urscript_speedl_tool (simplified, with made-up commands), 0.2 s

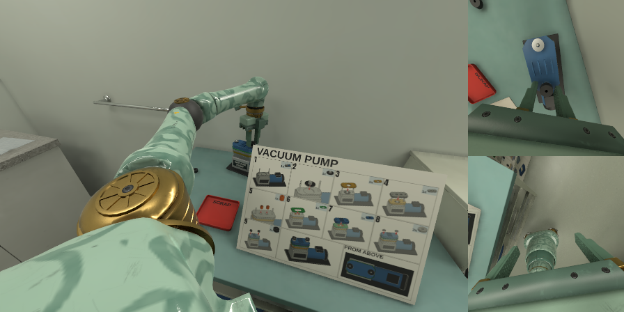R 398 328 -91, 0 100 0, 39 0 -92, 110. L 78 354 646, -1 100 1, 81 0 59, 32. Base. Head 67 33. Camera 1352, 0 55 84, 100 0 0

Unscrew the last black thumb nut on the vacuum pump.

right: speedl(in_tool([0.000, 0.000, 0.000, 0.00, 0.00, 0.00]), a=5)
right: rq_move(0)
left: speedl(in_tool([-0.003, -0.002, 0.004, -0.01, 0.00, 2.10]), a=5)
left: rq_move(180)
set_base([0.000, 0.000, 0.00])
set_head([0.00, 0.00])
